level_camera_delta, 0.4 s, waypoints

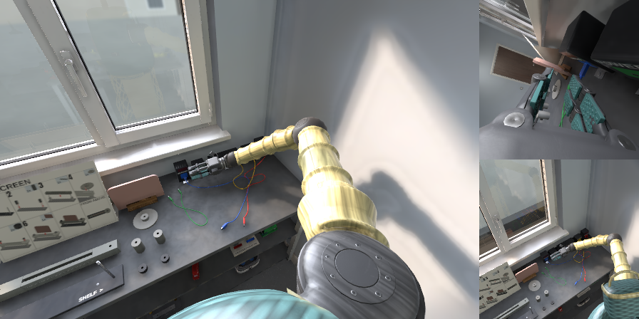R -243 751 753, -94 15 -31, 11 98 17, 32. Camera 845, 0 66 75, 100 0 0

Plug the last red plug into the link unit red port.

R534501475547486476508
